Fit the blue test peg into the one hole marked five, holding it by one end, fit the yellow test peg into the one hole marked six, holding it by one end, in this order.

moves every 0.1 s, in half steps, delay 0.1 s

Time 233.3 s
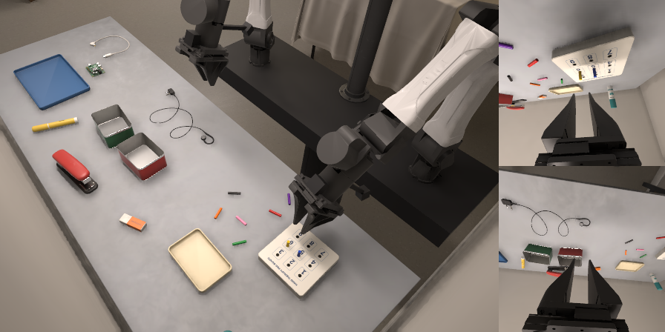C549 R477640440472592474567500426024 L527661354433564462551502414024

L538456522516502468500
L533466518516504468500
L526478513513502474500
L517486509510502481500
L510494506
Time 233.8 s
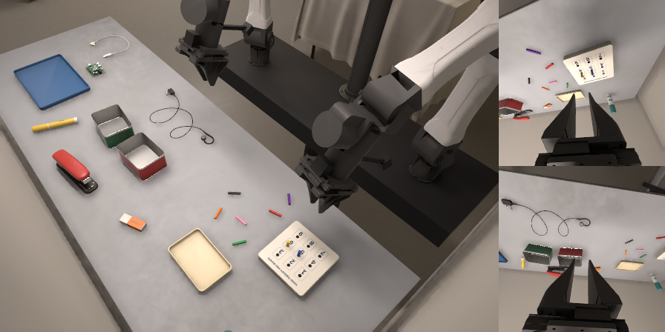C549 R477640440472592474567500426024 L535652359450582472550501413024

L504496502503502494500
L503500501
hold
hold
hold
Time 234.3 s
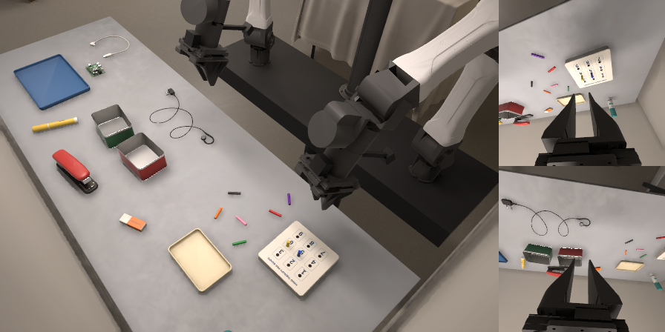C549 R477640440472592474567500426024 L536651359454585474550500413024

hold
hold
hold
hold
hold
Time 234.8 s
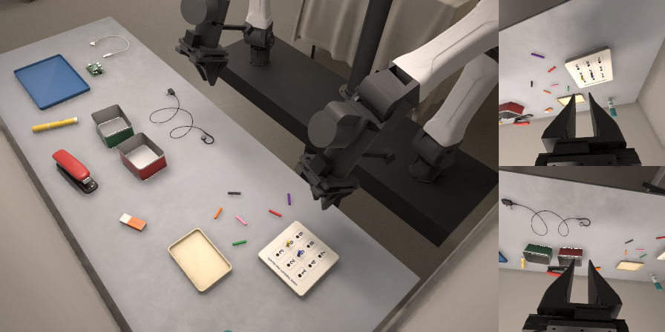C549 R477640440472592474567500426024 L536651359454585474550500413024

hold
hold
hold
hold
hold
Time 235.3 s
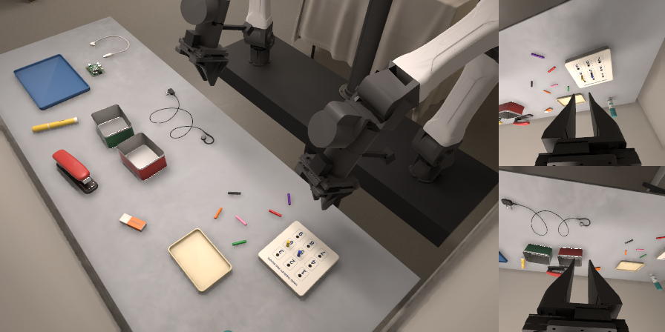C549 R477640440472592474567500426024 L536651359454585474550500413024

done
